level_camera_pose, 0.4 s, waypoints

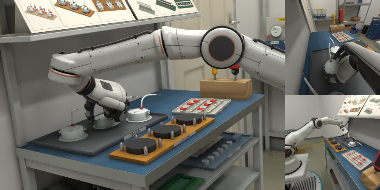R -153 334 1233, -21 81 55, 93 0 36, 42, tips 21 20 176, 21 106 167, 9 62 92, -14 58 82, -31 58 75. Base. Camera 372, -2 22 98, 100 9 0
R462583558479581555593500536042t500500500i500500500m500500500r500500500l500500500 B500500500

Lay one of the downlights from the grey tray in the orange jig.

R467578556476584549585495552028t501520497i502486497m500502496r499503497l500501498
